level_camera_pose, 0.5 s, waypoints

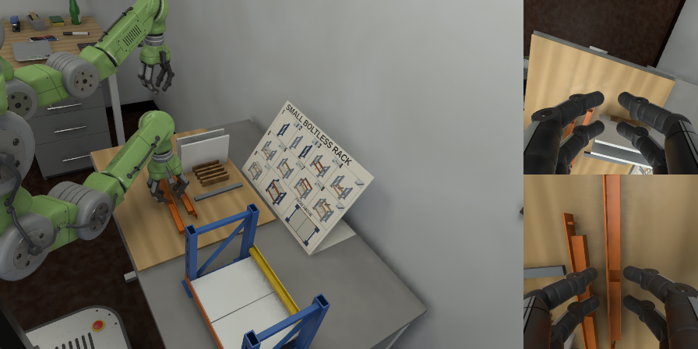R -174 804 793, 10 99 5, -89 11 -45, 26, tips 18 -21 146, 18 21 147, -18 21 146, -18 -21 147. L -269 623 1106, 0 100 0, 67 0 74, 14, tips 18 15 147, 18 -15 147, -18 -15 147, -18 15 146. Base. Camera 872, 9 65 75, 99 -13 0
R457701448510599505411511455026t500500500i500500500m500500500r500500500 L433656526500600500567500574014t500500500i500500500m500500500r500500500 B500500500

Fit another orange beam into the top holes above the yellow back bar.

R456710448510599505411511455027t500499500 L433656526500600500567500574013
